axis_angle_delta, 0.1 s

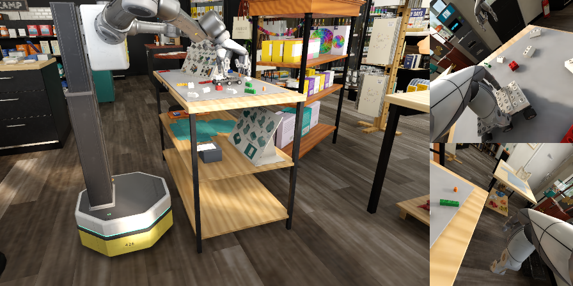R 559 -429 991, 0 0 -100, 97 -26 0, 55, tips 11 2 134, 16 100 136, 7 47 80, -11 44 71. L 658 34 920, 0 0 -100, -3 100 0, 39, tips 12 -13 134, 16 -86 135, 7 -48 68, -11 -47 60. Base. Camera 84 -1538 1167, 29 88 -38, 95 -32 -2

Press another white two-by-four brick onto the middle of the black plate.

right position: 0.0 0.0 0.0; thumb: -0.1 -0.1 0.0; index: 0.0 0.1 0.0; middle: 0.0 0.0 -0.1; ring: 0.0 0.0 0.0
left position: 0.0 0.0 -0.8; rotation: 0.24 0.78 0.58 0.2; gripper: 2.4; thumb: 0.3 -3.5 -0.7; index: 0.4 3.3 -0.8; middle: 0.0 0.0 0.0; ring: 0.0 0.0 0.0
base: 0.0 0.0 0.0
